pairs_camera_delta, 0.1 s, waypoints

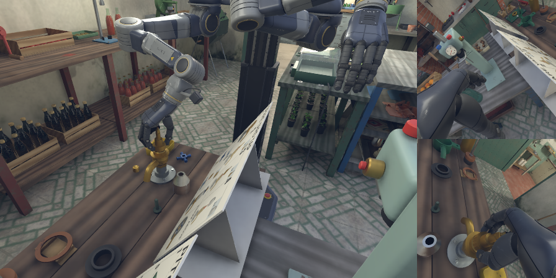R -150 14 718, -2 83 56, -88 25 -40, 31, tips 14 24 124, 24 70 125, 6 70 125, -10 42 56, -22 42 51. L 301 -140 534, -3 83 56, 41 -50 76, 96, tips 15 12 123, 21 -106 124, 4 -106 125, -13 -107 122, -28 -104 102. Base. Camera 546, 4 -83 -56

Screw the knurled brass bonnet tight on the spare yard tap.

R: position x=-1 y=+1 z=+0 rotation rx=-0.2 ry=+20.6 rz=+15.0 grip=-14 thumb thumb_x=+4 thumb_y=+27 thumb_z=-9 index index_x=-2 index_y=-14 index_z=-4 middle middle_x=+0 middle_y=-13 middle_z=-5 ring ring_x=-1 ring_y=-1 ring_z=+1 little little_x=+0 little_y=+0 little_z=+0 | L: position x=+0 y=+0 z=+0 rotation rx=+0.0 ry=+0.0 rz=+0.1 | base forward=+0 left=+0 turn_left=+0.0
